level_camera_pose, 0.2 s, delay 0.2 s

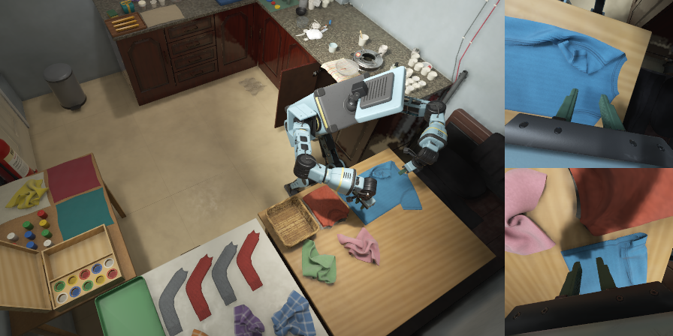R 598 1486 793, 12 99 8, -52 -1 85, 28. L 881 1478 1003, -12 97 21, 86 -1 52, 40. Base. Camera 2361, 2 83 56, 100 -3 0
R650872448512599508448499585028 L720869501488597521586499552040 B500500500

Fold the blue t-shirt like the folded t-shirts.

R649872448512599508448499585028 L710870510497600507586499552037
